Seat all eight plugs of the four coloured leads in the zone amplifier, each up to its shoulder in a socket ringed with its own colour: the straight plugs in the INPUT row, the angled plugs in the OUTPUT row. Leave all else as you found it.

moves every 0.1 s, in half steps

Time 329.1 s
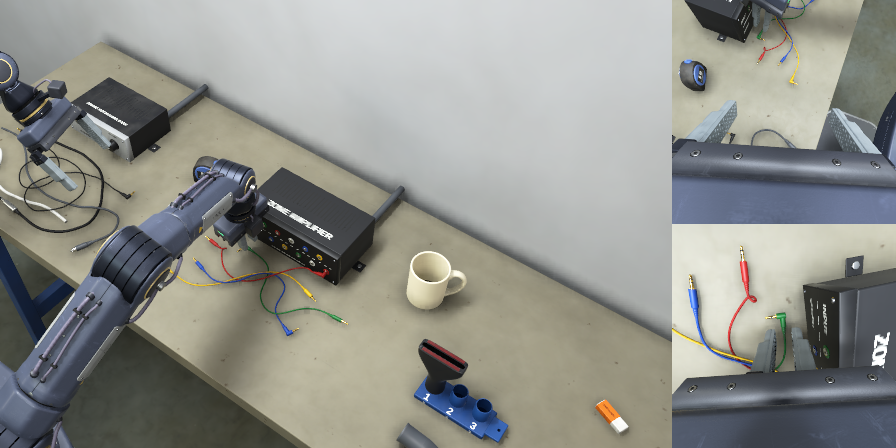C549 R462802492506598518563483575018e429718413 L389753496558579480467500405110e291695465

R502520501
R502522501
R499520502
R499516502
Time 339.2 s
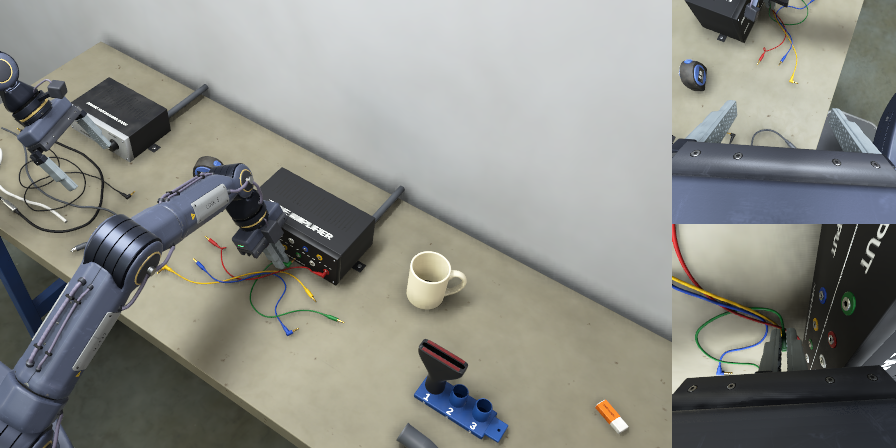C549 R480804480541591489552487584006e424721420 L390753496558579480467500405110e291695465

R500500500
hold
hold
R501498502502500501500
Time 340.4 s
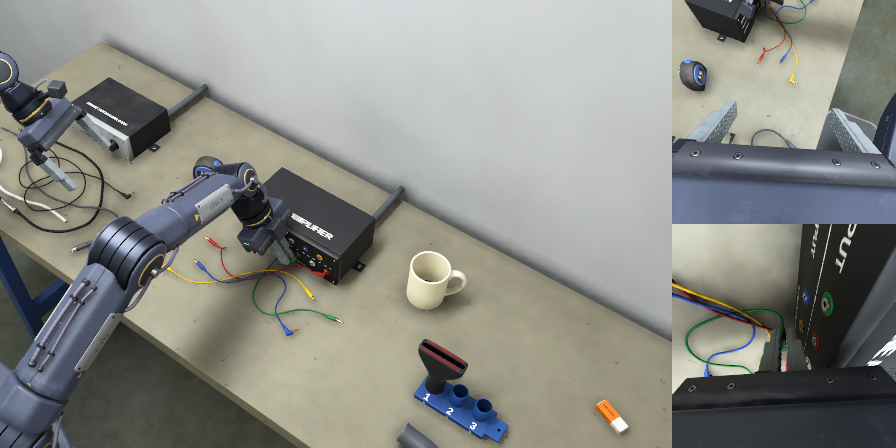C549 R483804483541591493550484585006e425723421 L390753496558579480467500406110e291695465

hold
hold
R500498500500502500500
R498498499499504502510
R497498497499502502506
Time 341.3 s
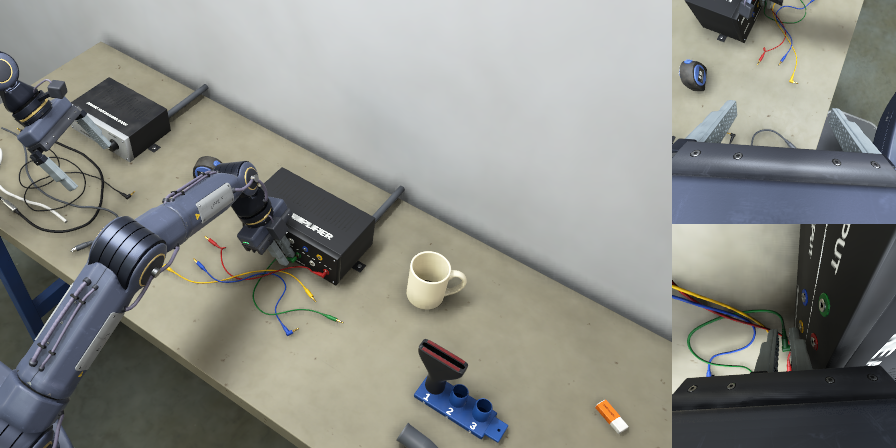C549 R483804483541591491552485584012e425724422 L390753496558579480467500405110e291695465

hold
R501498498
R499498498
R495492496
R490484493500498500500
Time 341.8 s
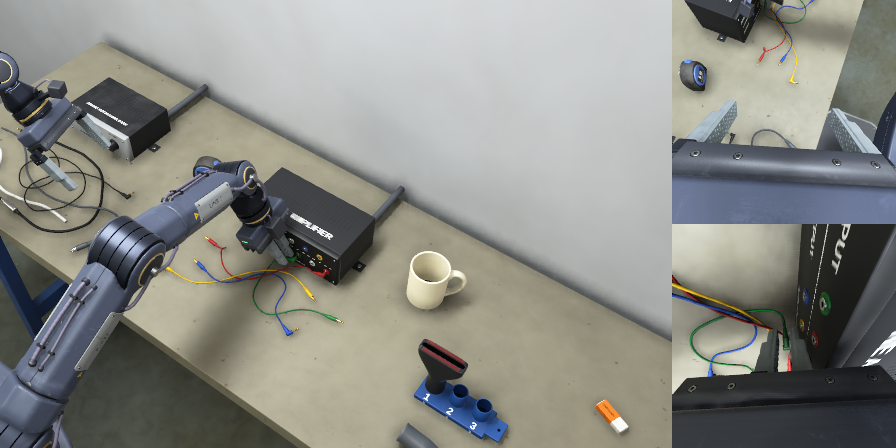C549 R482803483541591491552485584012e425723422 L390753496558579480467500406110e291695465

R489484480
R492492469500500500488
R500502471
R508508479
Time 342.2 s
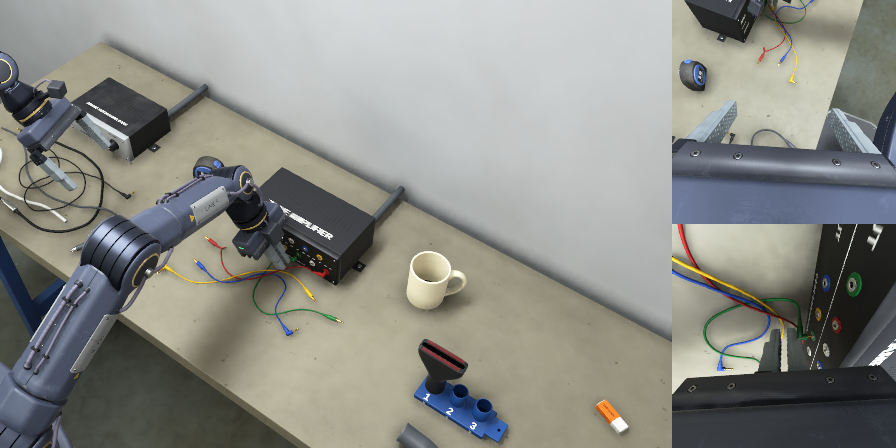C549 R481802477541591491551485584000e424718418 L389753496558579480467500406110e291695465

R510508493
R510502503
R508498508
R506496510
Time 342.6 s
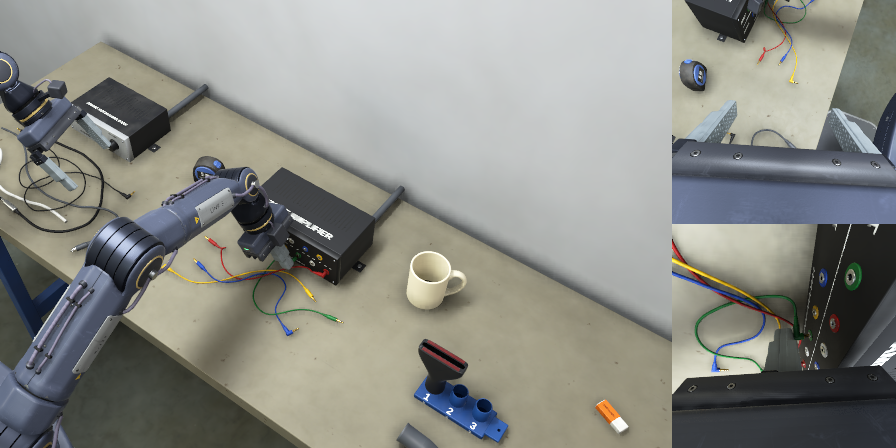C549 R483803478541591491552485584000e425720418 L390753496558579480467500405110e291695465

R506498510
R507496512
R509496513
R508496515
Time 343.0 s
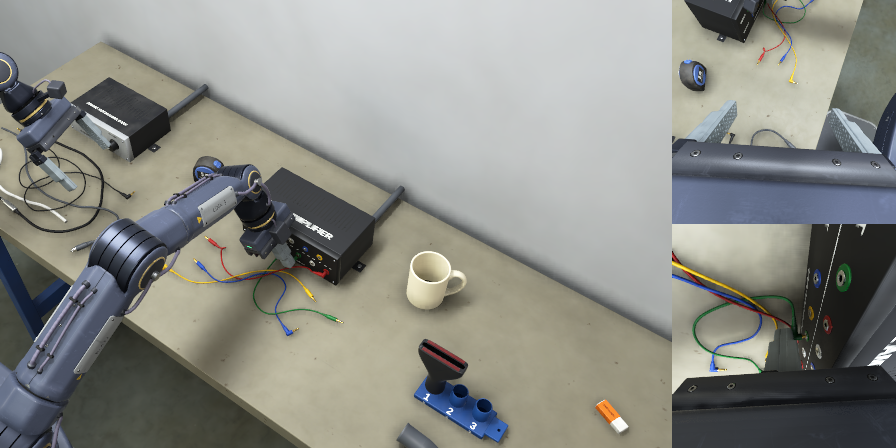C549 R484803479540591490552487584000e426723420 L389752496558579480467500406110e291695465

R509496513
hold
hold
R499496502
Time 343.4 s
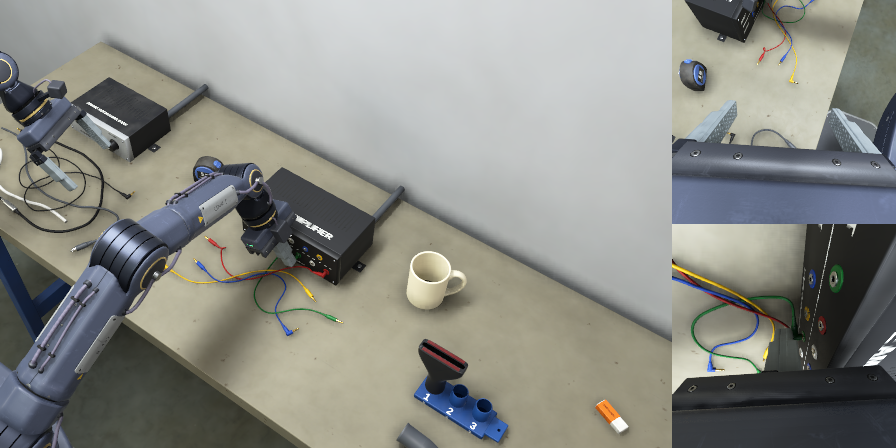C549 R485803480540591490552487584000e426723420 L389753496558579480467500405110e291695465

R495496495503498497518
R486490484
R477484471
R478480469
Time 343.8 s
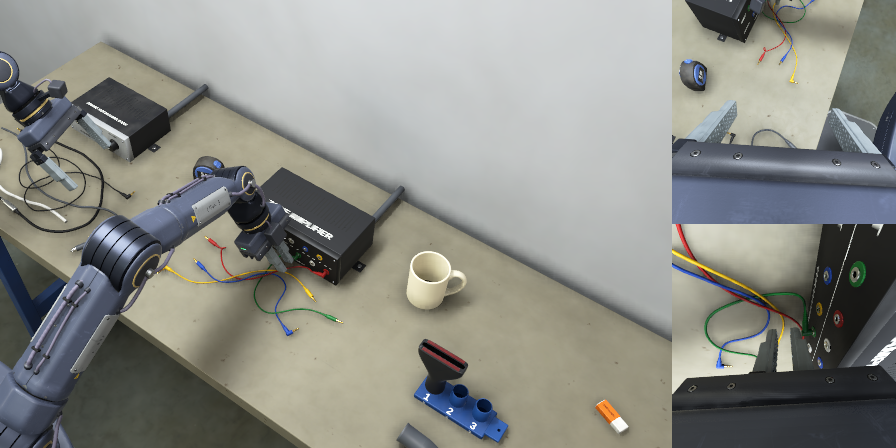C549 R481801476541591491551485584018e425718417 L390753496558579480467500405110e291695465

R482480474e486474484
R491486487e491486493
Re498498499
hold
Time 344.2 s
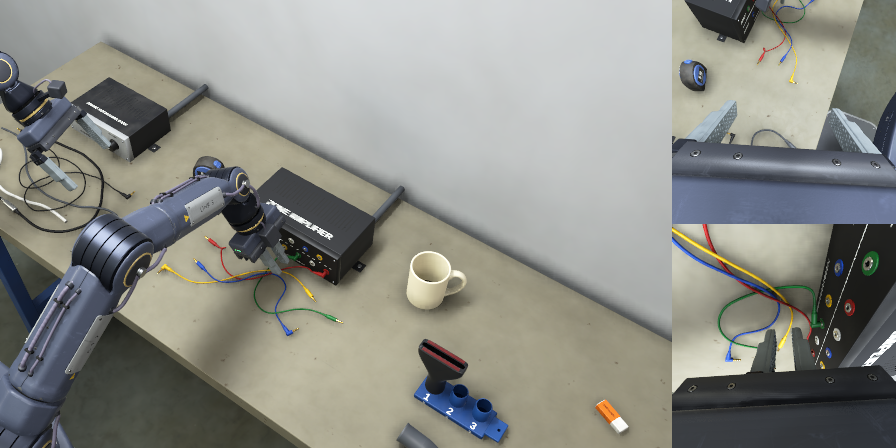C549 R480798474541591491551485584018e423714415 L390753496558579480467500406110e291695465

R499500498
hold
R492496498504510501500
R484494500510524503500
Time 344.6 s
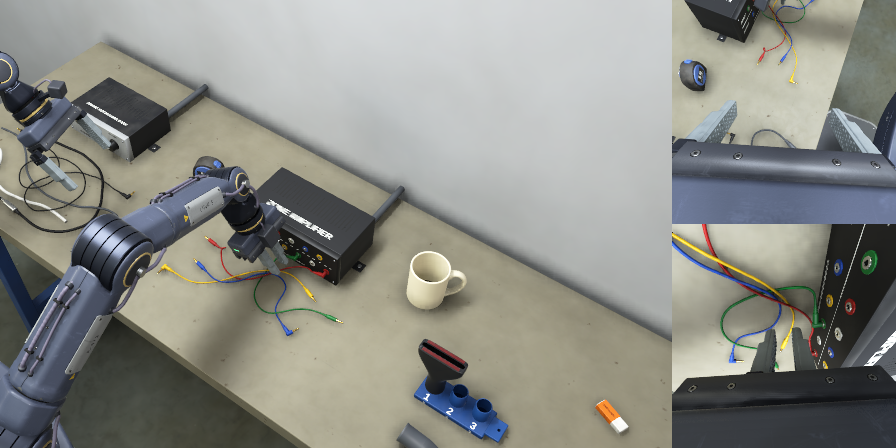C549 R479798474540591491556484581018e422714415 L390753496558579480467500406110e291695465

R470490502518542503500
R458488503524560505500
R451490503526570505500
R449492502526574505500
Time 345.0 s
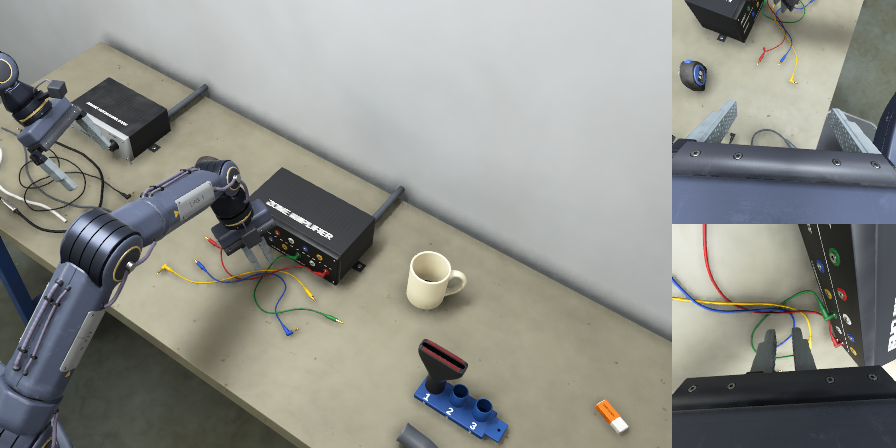C549 R470796475533594490586475544018e419712415 L390753496558579480467500406110e291695465

R449496502523576506500
R449498502521576506500
R449498504519578505500
R449498504517578505500
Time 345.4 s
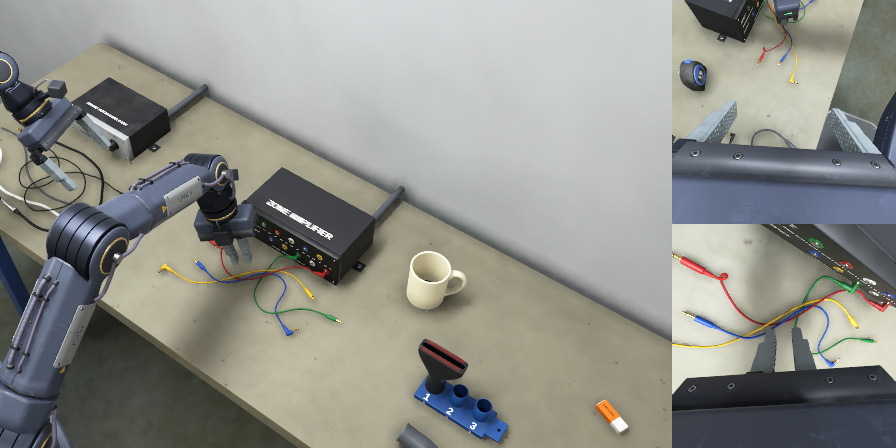C549 R459796476523597489596476486018e414710416 L389753496558579480467500406110e291695465

R449500502515578504500
R449500502513580504500
R449498502512580503500
R449498502510580503500
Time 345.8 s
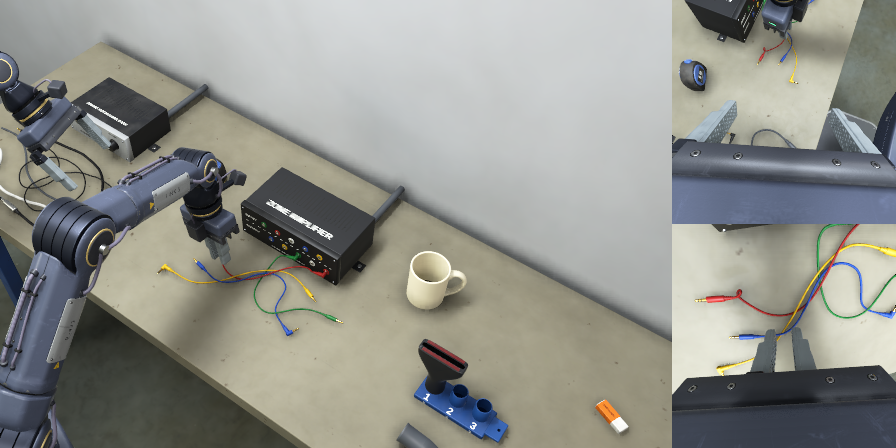C549 R448796477513598488571482432018e409709418 L389753496558579480467500406110e291695465

R449498502507578504500
R449498502505580504500
R451498503503580503500
R449500504503580503500
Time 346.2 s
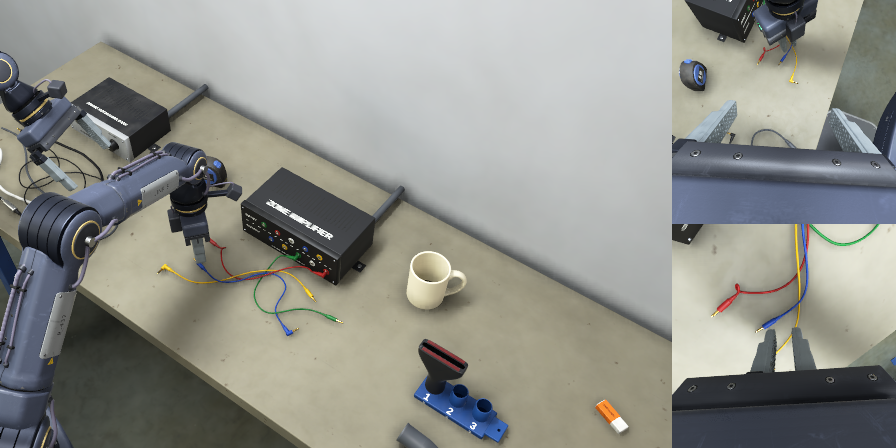C549 R437796478503599486520486403018e404709420 L389753496558579480467500406110e291695465

R449500504501578502500
R449504502498578501500
R452512501496578501500
R456520502496572501500e472510519
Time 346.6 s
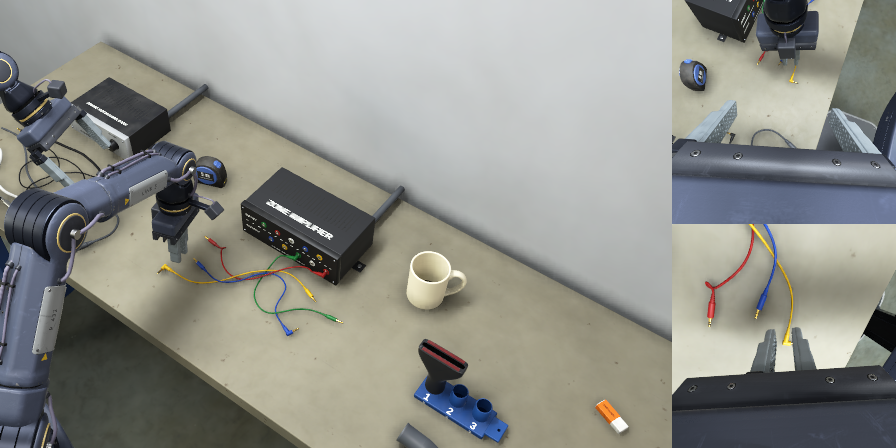C549 R427798479494599485464484408018e398709423 L389753496558579480467500406110e291695465

R466520501496554501500
R477514500498534501500
R490506499499516502500
hold
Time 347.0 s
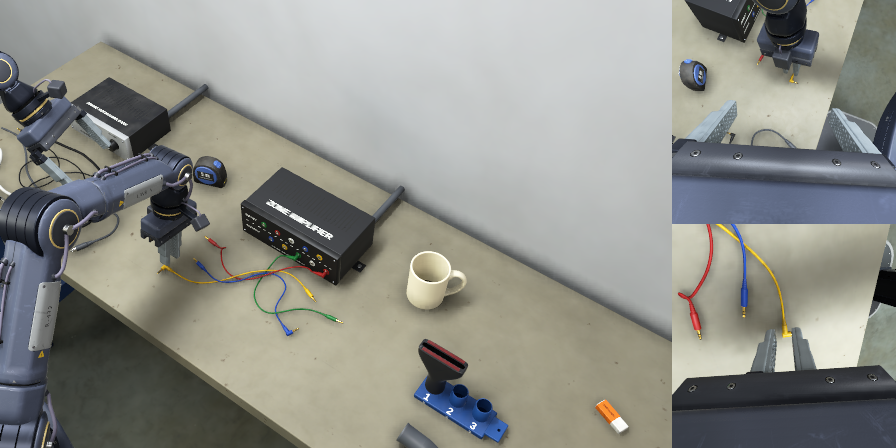C549 R422801479489598485444482419018e395710425 L389753496558579480467500406110e291695465

R501500498500500500500
hold
hold
hold
R499504496
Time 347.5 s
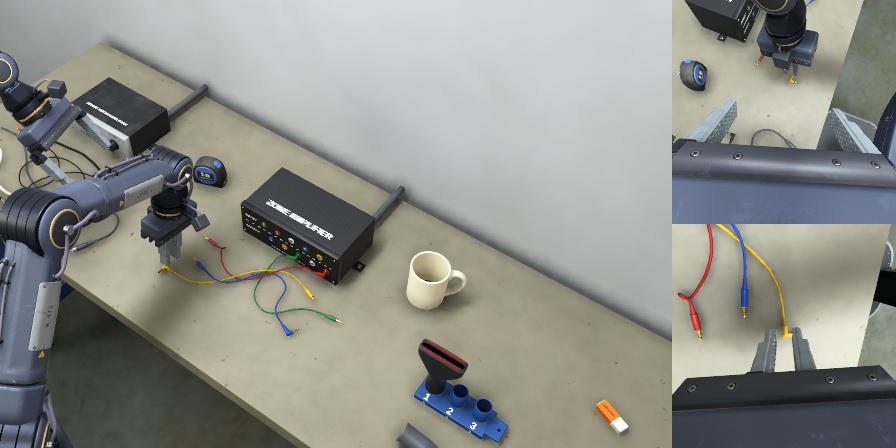C549 R422801479490598485444482419018e395710425 L389753496558579480467500406110e291695465

R498512493
R496518493
R498522493
R498520493
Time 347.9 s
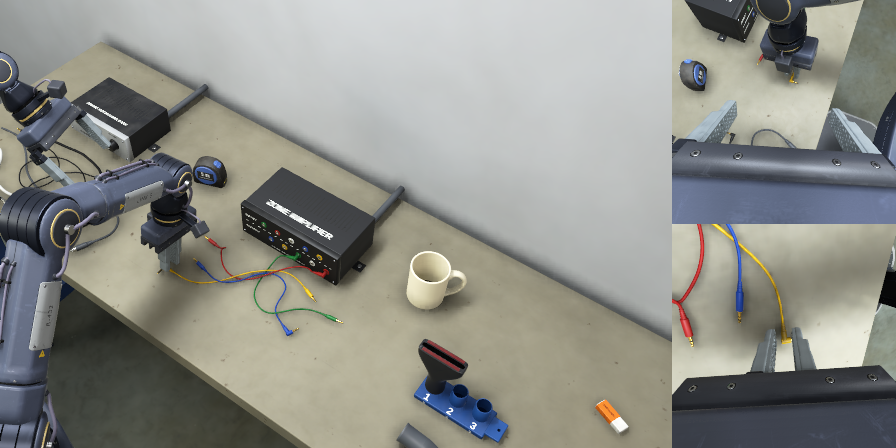C549 R422805478490598485445482419018e395711426 L389753496558579480467500406110e291695465

R498518493
R497514495
R499510498
hold
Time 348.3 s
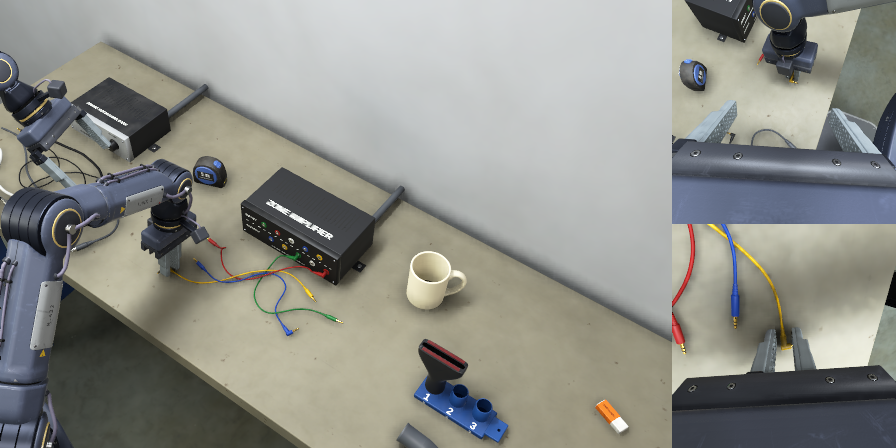C549 R422808478490598485445482419018e395712426 L389753496558579480467500406110e291695465

hold
R501500498501500498482
hold
R501500498500500500500
hold
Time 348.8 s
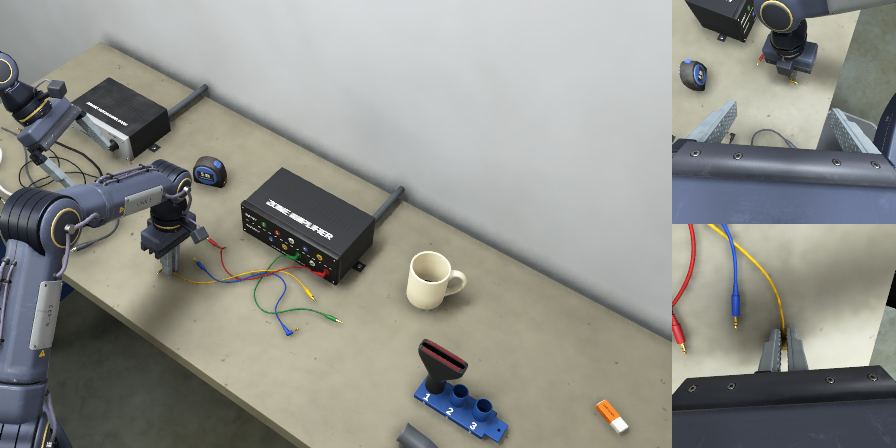C549 R422808478490598485444482419006e395712427 L389753496558579480467500406110e291695465

hold
hold
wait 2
R502490499500494500500
R505480497502486499500
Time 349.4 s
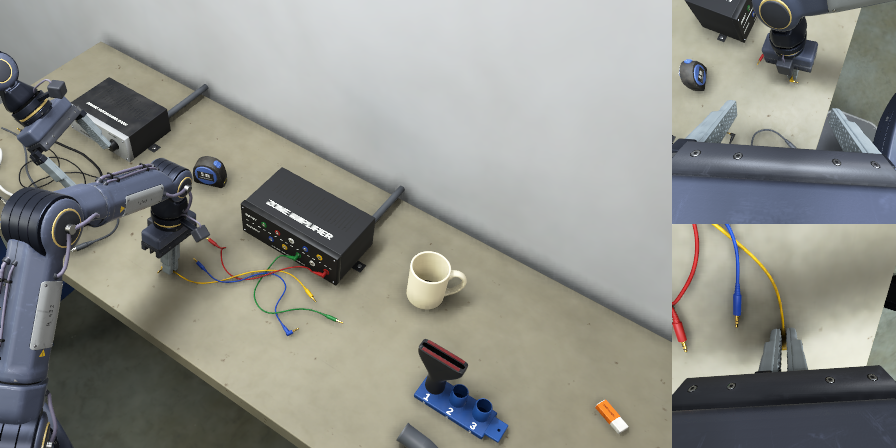C549 R422807478490598485447482417006e395712426 L389753496558579480467500406110e291695465

R511466499504468499500
R516458500504450499500
R520456502502434499500
R522456502502424499500
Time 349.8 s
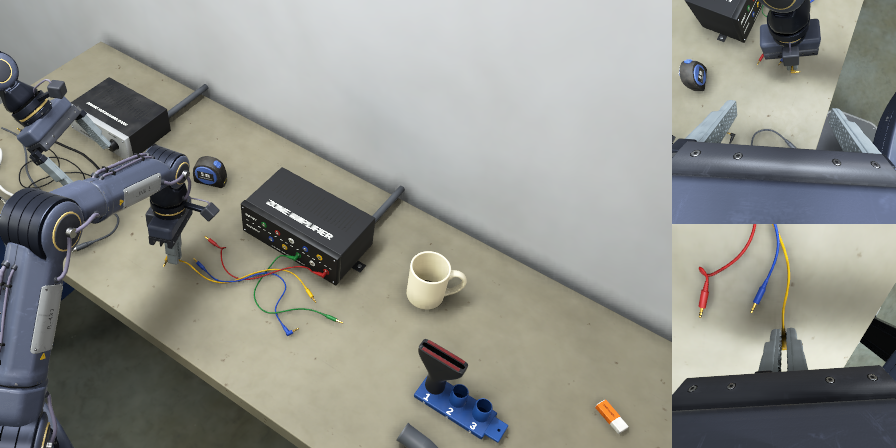C549 R426799478497599485484485402006e396708423 L389753496558579480467500406110e291695465

R524460505501422498500
R526464505499418498500
R529478506497418497500
R535488510495420496500
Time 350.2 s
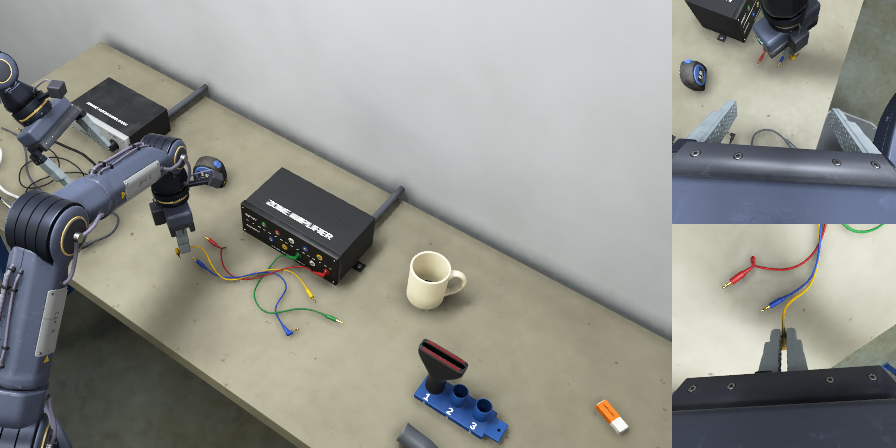C549 R432792480508599486544484412006e400707420 L389753496558579480467500406110e291695465

R538494513493420496500
R537498515492420498500
R539500515488418497500
R540498513487420496500
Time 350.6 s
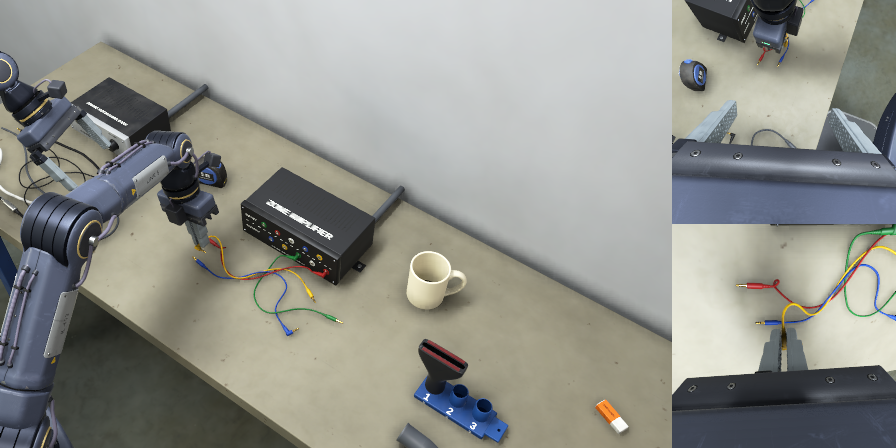C549 R440792484519597487585477453006e404709421 L389753496558579480467500405110e291695465

R540498513485420496500
R540500511483420495500
R546504507480422497500
R552506500478422496500
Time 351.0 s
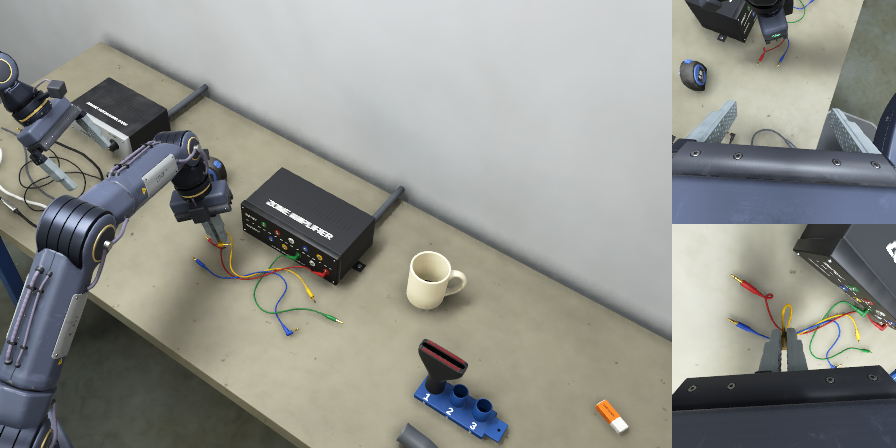C549 R450793486529595487595473512006e408713423 L389753496558579480467500405110e291695465

R559510490476422495500
R562514480474420495500
R564514479472424496500
R562516480472430496500
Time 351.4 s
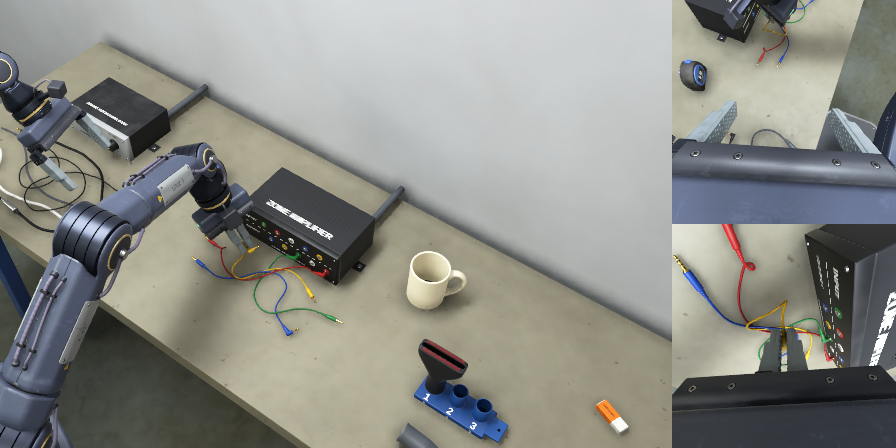C549 R464796483539592488571478567006e414714421 L389753496558579480467500406110e291695465

R553520488476442495500
R540520497485460496500
R527522508492478498500
R519524514
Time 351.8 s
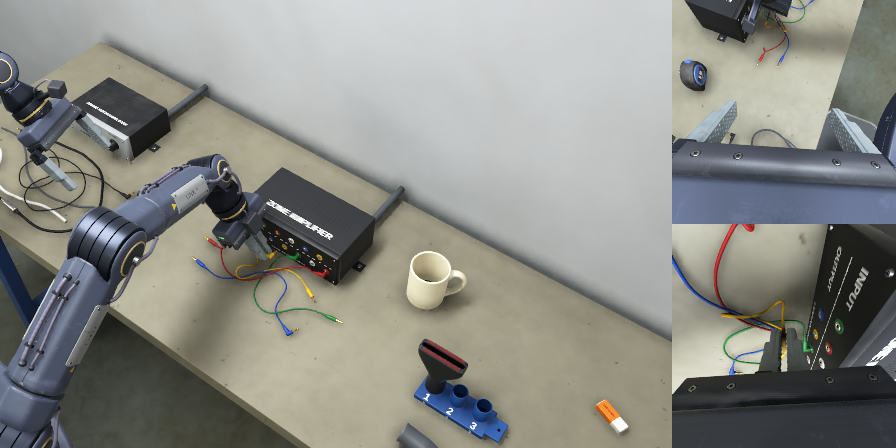C549 R472801483543590490551485585006e418718421 L389753496558579480467500405110e291695465

R511518513
R506510508500500500500
R501504502
hold
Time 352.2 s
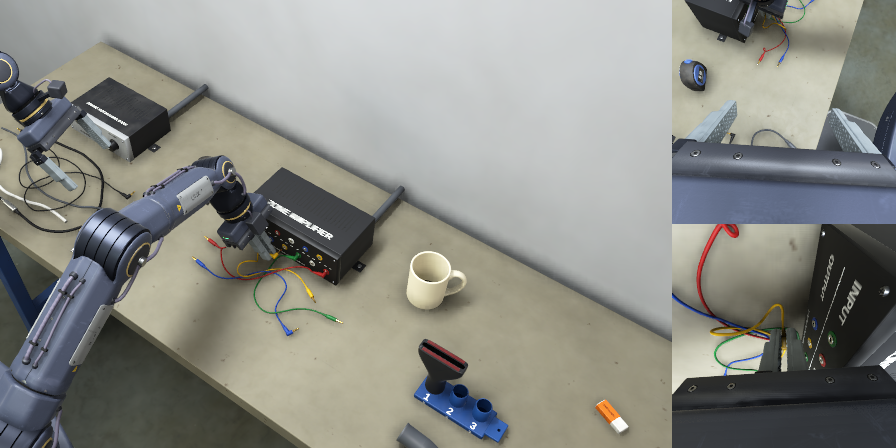C549 R473803485543590490551485585006e419721424 L390753496558579480467500406110e291695465

hold
R502498501
R505498504502500501500
R507500506
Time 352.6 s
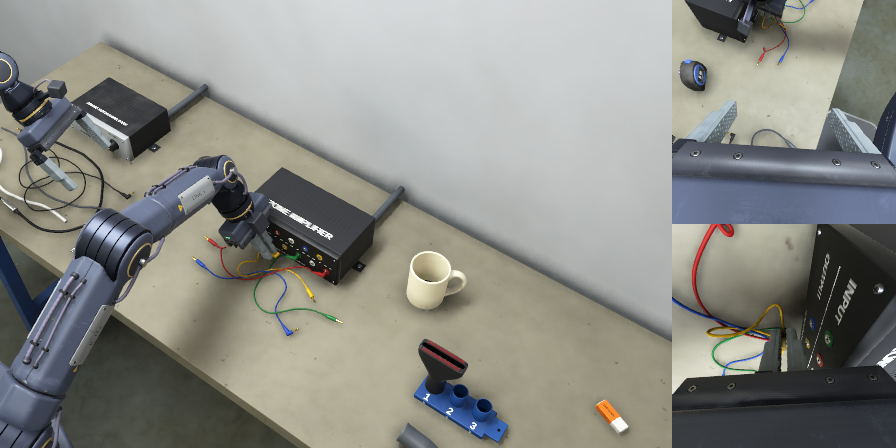C549 R474803486543590490551485585006e420722424 L389753496558579480467500406110e291695465

R506500508502498501500
R506500508502496501500
R506498508
R506498508502498499500
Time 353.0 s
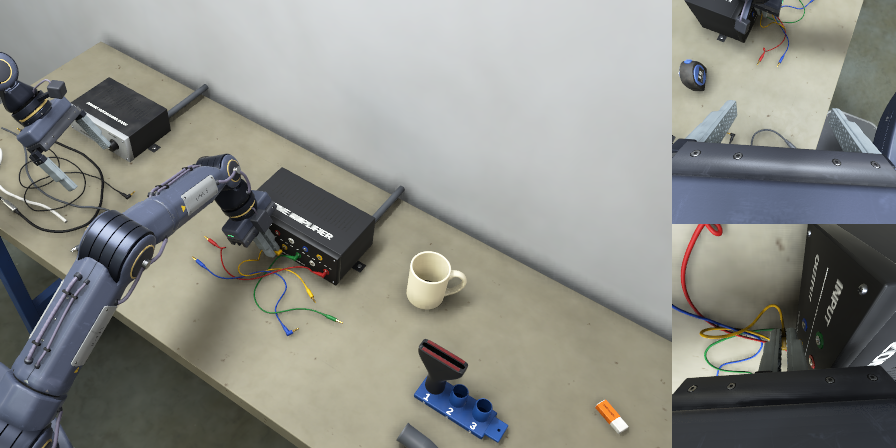C549 R475803487543590491550485585006e421723425 L389753496558579480467500406110e291695465

R506498508502498499500
hold
hold
hold
R500498500500500500500
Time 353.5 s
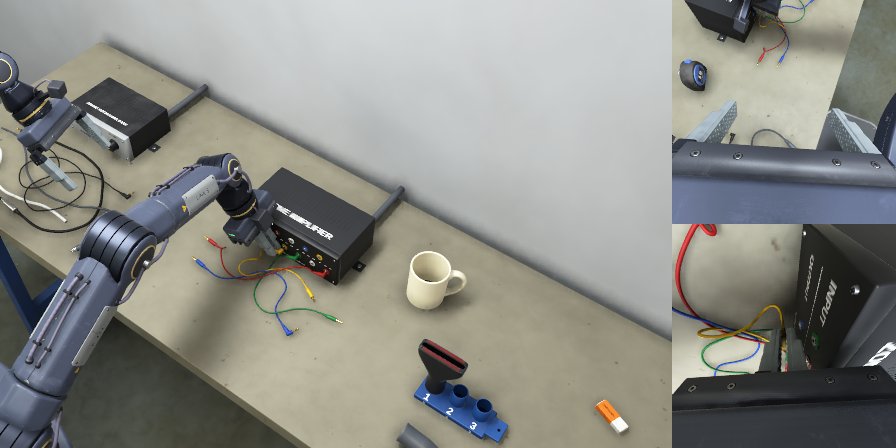C549 R476803488543590492550484585006e421724425 L389753496558579480467500406110e291695465

R499498498499504502510
R497498497500504500506
hold
hold
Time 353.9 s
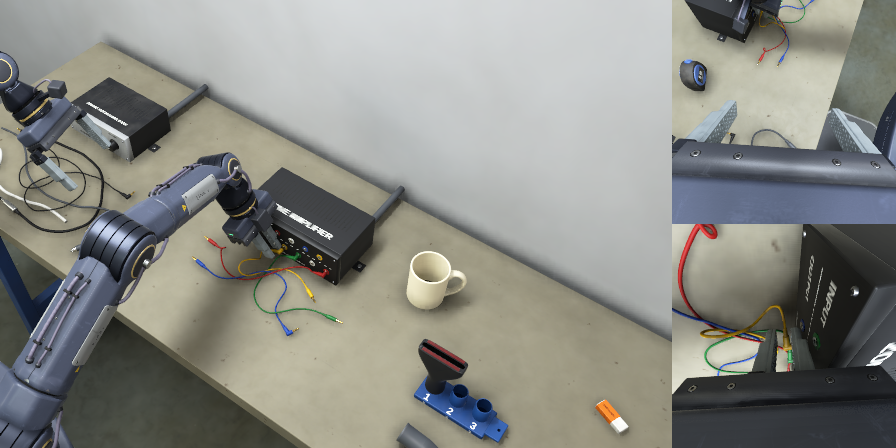C549 R475803488542590490552485584016e421724425 L389753496558579480467500405110e291695465

R500496500
R497490497500498500500
R490484491
R487486480
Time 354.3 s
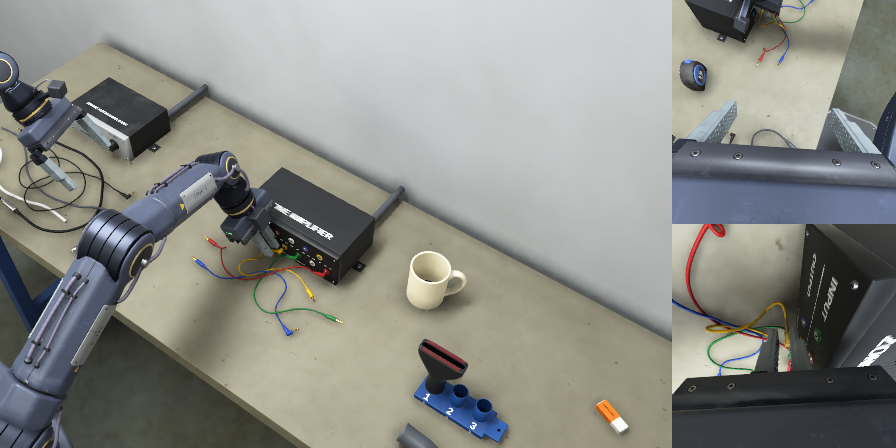C549 R474801487543590491551485585012e420723424 L390753496558579480467500406110e291695465

R492494471500500500488
R500504471
R508508479
R510506494
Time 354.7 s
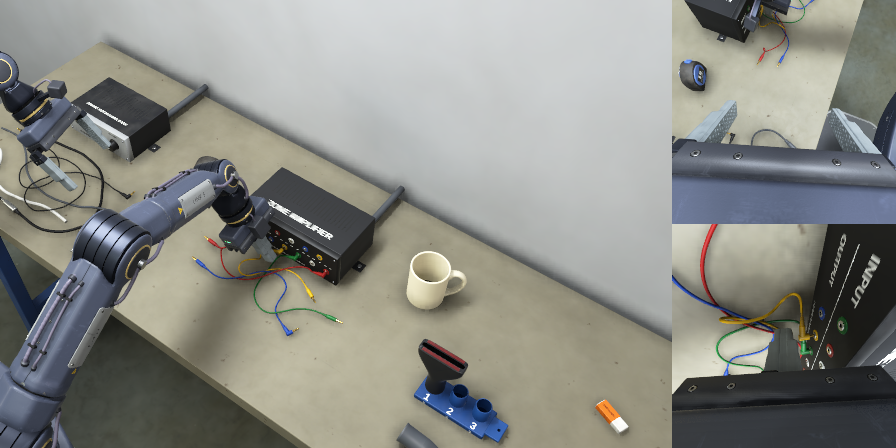C549 R475803482542590491551485585000e420719421 L390753496558579480467500406110e291695465

R509500505
R508498508
R508498508
R508498508
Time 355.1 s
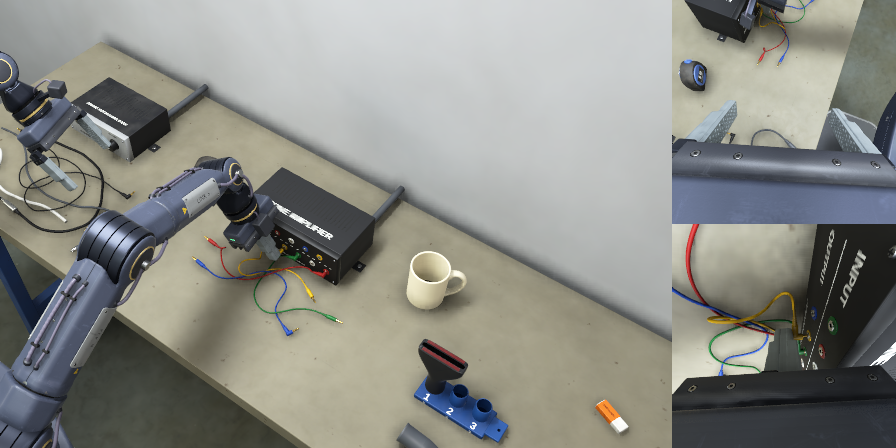C549 R476803484542590490551486585000e421721422 L389753496558579480467500406110e291695465

R507498510
R509498513
R511496513
hold
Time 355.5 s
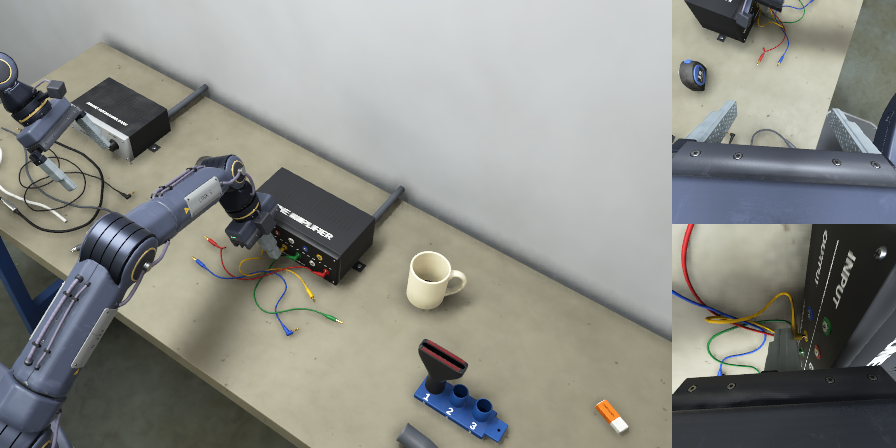C549 R477802485541590489552487585000e422723424 L389753496558579480467500406110e291695465

hold
hold
hold
R502498501
R495496495502498499518
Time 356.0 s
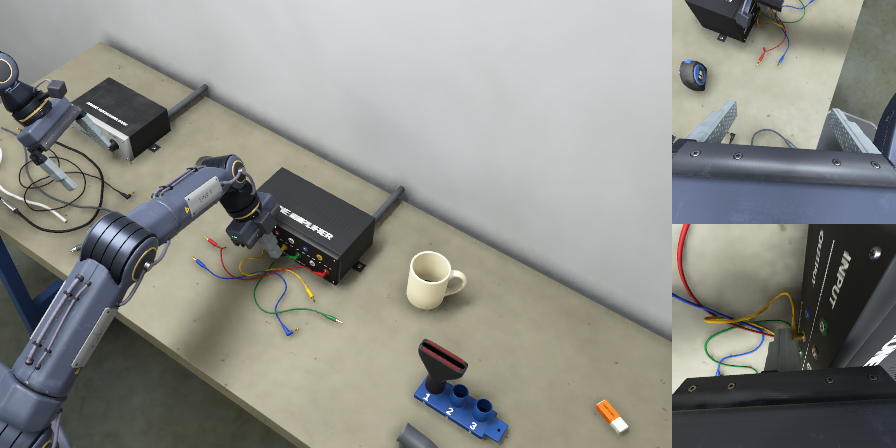C549 R477803485542590490551486585000e422723424 L389753496558579480467500405110e291695465

R486492482
R479486471
R480478469
R482478474
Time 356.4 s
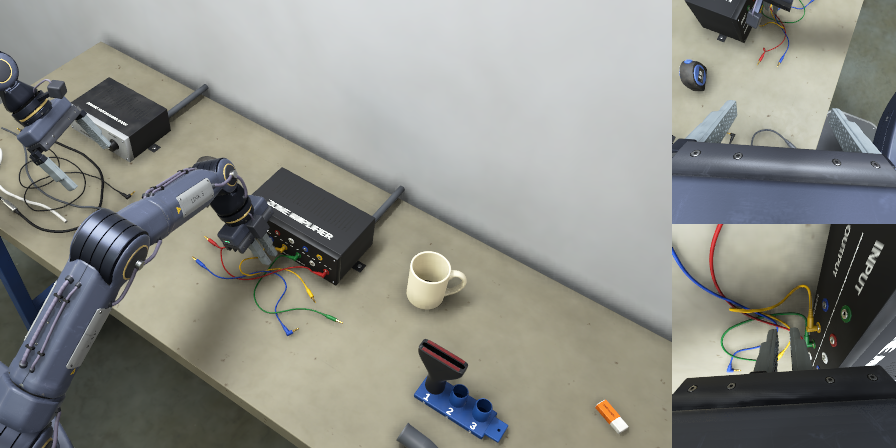C549 R473799480542590491551485585018e420717419 L389752496558579480467500406110e291695465

R489488487
R495496495
hold
hold
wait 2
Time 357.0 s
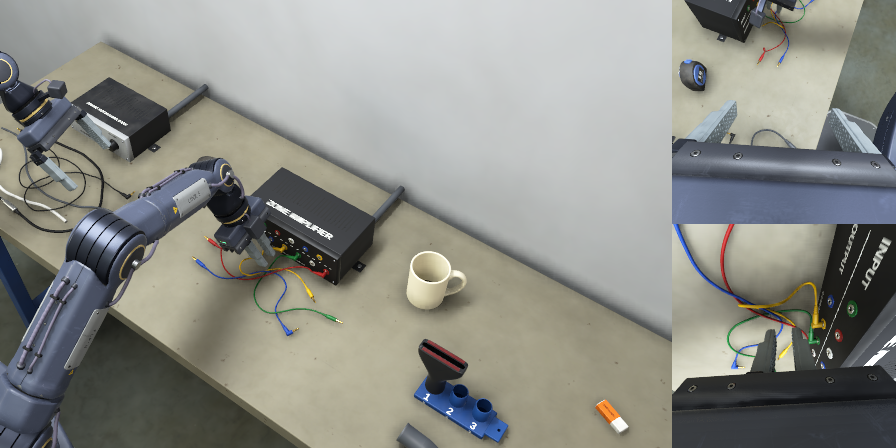C549 R473799479542590490551485585018e419715418 L390753496558579480467500406110e291695465

R502494484506504502500
R508488465510510507500
R513486437517518513500
R520488414524526519500
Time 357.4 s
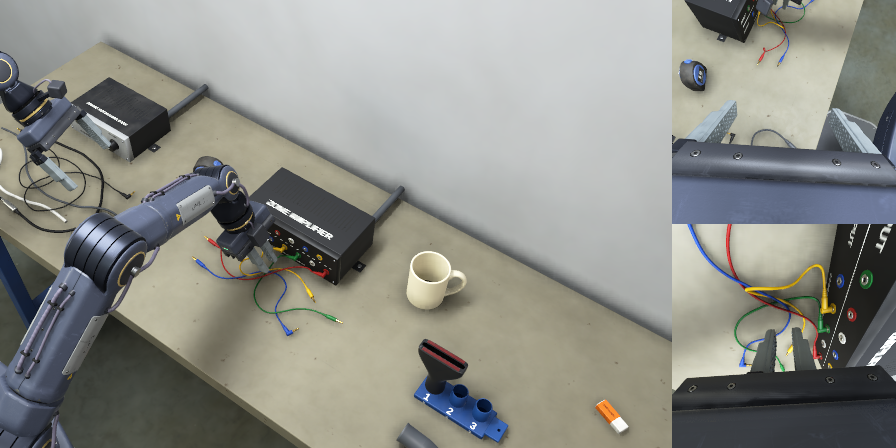C549 R474797472537593494558482580018e422710410 L389753496558579480467500406110e291695465

R524492399527530522500
R523500396526530524500
R520510406523528523500
R517518424517524519500
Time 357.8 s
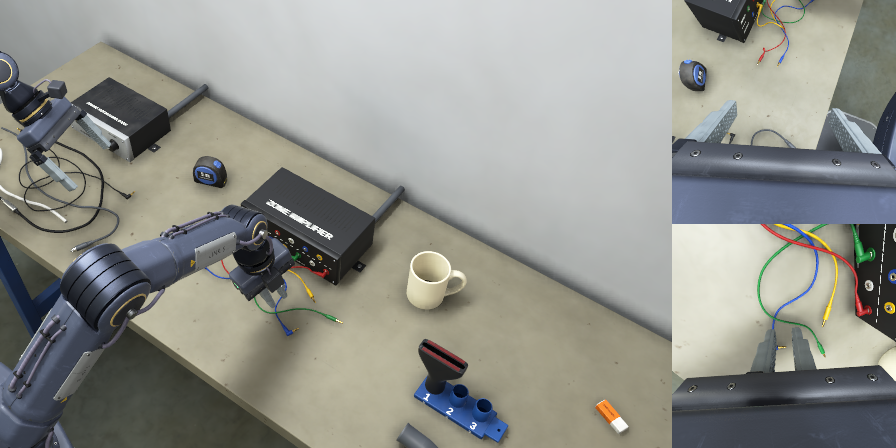C549 R479797450521598506576480561018e427703390 L390752496558579480467500406110e291695465

R510520449511518513500
R504518472504508507500
R499510487501504502500
R499504496
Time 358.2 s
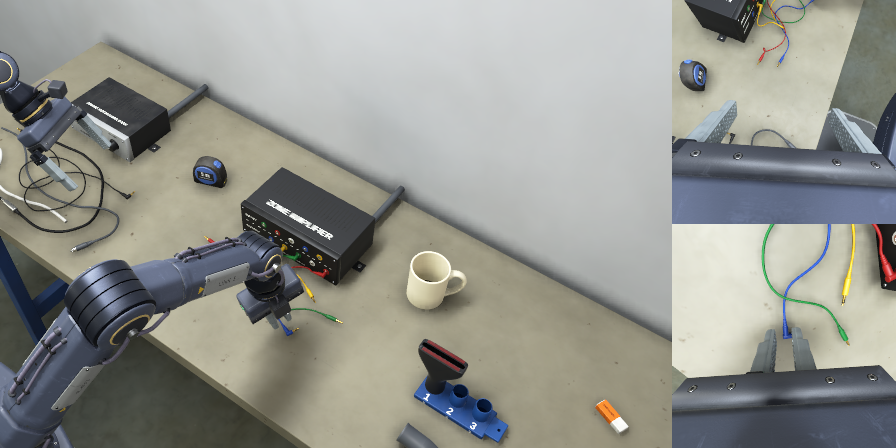C549 R481801443515598510583482553018e429703385 L390753496558579480467500406110e291695465

R498498499500500500500
hold
R501500498
R502506499
R502512501
